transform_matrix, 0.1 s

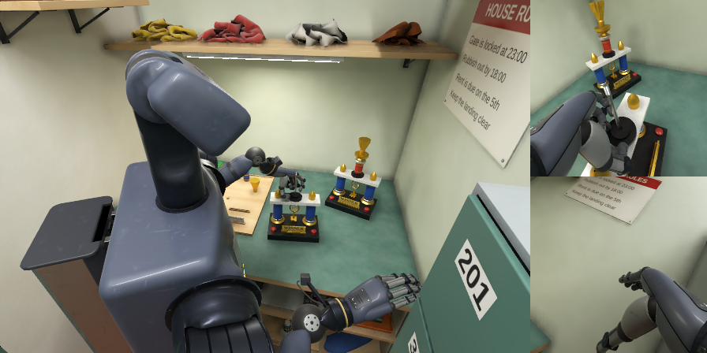R 469 -83 1013, 84 -2 -54, 54 -2 84, 96, tips 15 -12 123, 21 106 124, 4 106 125, -13 107 122, -28 104 102. L 423 404 963, 18 -41 -89, -94 -35 -3, 30, tips 15 -16 107, 16 -78 108, 6 -44 74, -10 -41 65, -22 -40 59. Base. Camera 78 -360 1602, 24 80 -55, 96 -29 -1
right matrix: 0.028 0.536 0.844 0.469 1.000 -0.016 -0.023 -0.083 0.001 0.844 -0.536 1.013; gripper: 0.096; thumb: 0.015 -0.012 0.123; index: 0.021 0.106 0.124; middle: 0.004 0.106 0.125; ring: -0.013 0.107 0.122; little: -0.028 0.104 0.102
left matrix: 0.302 -0.935 0.185 0.423 -0.842 -0.353 -0.409 0.404 0.448 -0.032 -0.894 0.963; gripper: 0.030; thumb: 0.015 -0.016 0.107; index: 0.016 -0.078 0.108; middle: 0.006 -0.044 0.074; ring: -0.010 -0.041 0.065; little: -0.022 -0.040 0.059
base: 0.000 0.000 0.000

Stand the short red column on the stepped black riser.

left matrix: 0.302 -0.935 0.185 0.423 -0.842 -0.352 -0.409 0.404 0.448 -0.032 -0.894 0.967; middle: 0.006 -0.043 0.074; ring: -0.010 -0.040 0.065
